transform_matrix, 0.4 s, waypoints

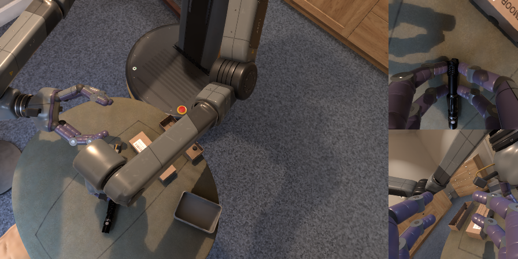R 596 218 155, -57 82 0, 71 49 -50, 66, tips 22 -43 176, 22 42 176, -22 43 176, -22 -42 176. L 688 347 17, 0 0 -100, -51 86 0, 14, tips 22 15 175, 22 -18 175, -22 -15 175, -22 15 175. Camera 730 563 894, -35 -19 -92, -67 74 10
right matrix: 0.415 0.711 -0.568 0.596 0.287 0.491 0.823 0.218 0.864 -0.504 -0.001 0.155; gripper: 0.066; thumb: 0.022 -0.043 0.176; index: 0.022 0.042 0.176; middle: -0.022 0.043 0.176; ring: -0.022 -0.042 0.176
left matrix: -0.857 -0.515 -0.001 0.688 -0.515 0.857 -0.003 0.347 0.003 -0.002 -1.000 0.017; gripper: 0.014; thumb: 0.022 0.015 0.175; index: 0.022 -0.018 0.175; middle: -0.022 -0.015 0.175; ring: -0.022 0.015 0.175

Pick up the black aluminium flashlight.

right matrix: 0.415 0.711 -0.569 0.596 0.287 0.491 0.823 0.218 0.864 -0.504 0.000 0.155; gripper: 0.058; thumb: 0.022 -0.037 0.176; index: 0.022 0.036 0.175; middle: -0.022 0.037 0.176; ring: -0.022 -0.036 0.175
left matrix: -0.857 -0.515 0.000 0.686 -0.515 0.857 -0.002 0.350 0.002 -0.002 -1.000 0.045; gripper: 0.000; thumb: 0.022 -0.011 0.163; index: 0.022 0.020 0.155; middle: -0.022 0.022 0.155; ring: -0.022 -0.020 0.156
